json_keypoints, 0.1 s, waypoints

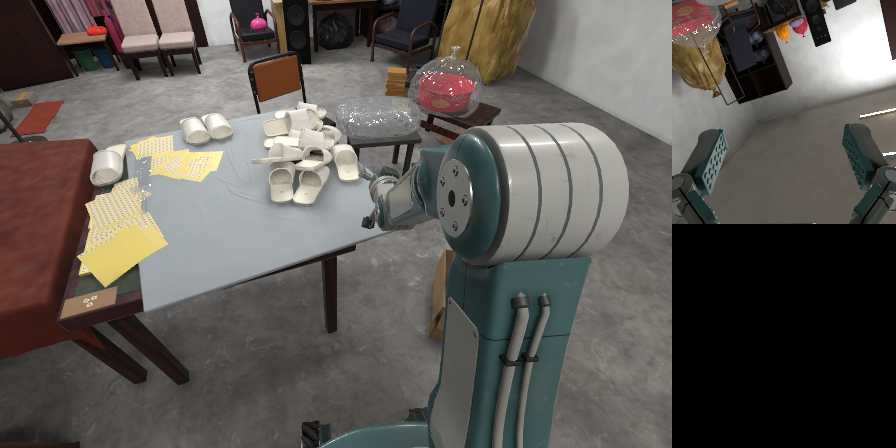R 629 -20 1028, 97 -3 -25, 11 94 32, 70. Base. Head -6 46. Camera 22 140 1485, 69 -7 -72, -10 -99 0
{"arm": {"points": [512.6, -16.8, 1058.8, 623.6, -62.5, 1014.1, 633.6, 22.0, 1042.6]}, "base": [0.0, 0.0, 0.000], "head": [-0.101, 0.798]}

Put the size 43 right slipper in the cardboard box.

{"arm": {"points": [512.9, -14.9, 1059.5, 623.7, -60.5, 1014.0, 633.9, 24.0, 1042.7]}, "base": [21.2, 80.5, 0.081], "head": [-0.108, 0.796]}
